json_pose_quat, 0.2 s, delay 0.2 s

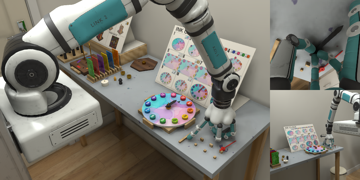R 590 -172 10, 0 0 -100, -28 -96 0, 9, tips 0 -12 133, 98 -32 141, 8 10 132, -8 11 133, -100 -33 140. Base. Camera -62 -584 721, 48 68 -55, 79 -61 -7
{"arm": {"position": [0.590, -0.172, 0.010], "rotation": [0.001, -0.990, 0.144, 0.001], "gripper": 0.009, "thumb": [0.000, -0.012, 0.133], "index": [0.098, -0.032, 0.141], "middle": [0.008, 0.010, 0.132], "ring": [-0.008, 0.011, 0.133], "little": [-0.100, -0.033, 0.140]}, "base": [0.000, 0.000, 0.000]}

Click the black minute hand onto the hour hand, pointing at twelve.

{"arm": {"position": [0.587, -0.157, 0.056], "rotation": [0.001, -0.991, 0.136, 0.002], "gripper": 0.000, "thumb": [0.000, -0.008, 0.130], "index": [0.095, -0.031, 0.142], "middle": [0.006, 0.008, 0.130], "ring": [-0.005, 0.007, 0.130], "little": [-0.102, -0.034, 0.138]}}
